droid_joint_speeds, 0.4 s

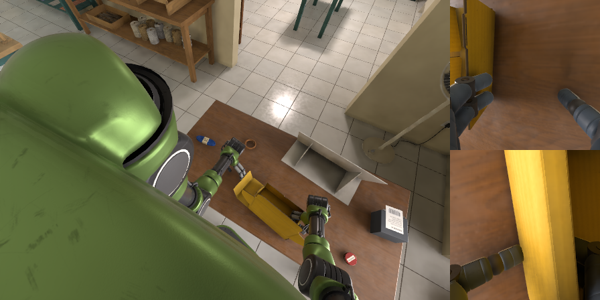R joints -16 15 45 -21 -79 -71, 426 -115 780, -22 26 -94, 2 97 26, 3, tips 0 -8 125, 12 11 130, -12 12 127. L joints 15 -1 75 -16 -75 -98, 405 280 825, -4 -43 -90, -8 90 -42, 75, tips 0 47 145, 12 -45 147, -12 -44 147. Torso joints 822. Base. Camera 78 46 1810, 35 34 -88, 70 -72 0

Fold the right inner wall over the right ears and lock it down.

[0.00, -0.01, 0.00, 0.00, 0.00, 0.00, 1.00, 0.000, 0.000, 0.000, 0.000, 0.000, 0.000, 0.000, 0.000, 0.000, -0.11, -0.10, 0.34, 0.08, -0.26, 0.06, 0.39, 0.000, 0.000, 0.000, 0.000, 0.000, 0.000, 0.000, -0.003, 0.000, 0.000, 0.000, 0.000, 0.000]
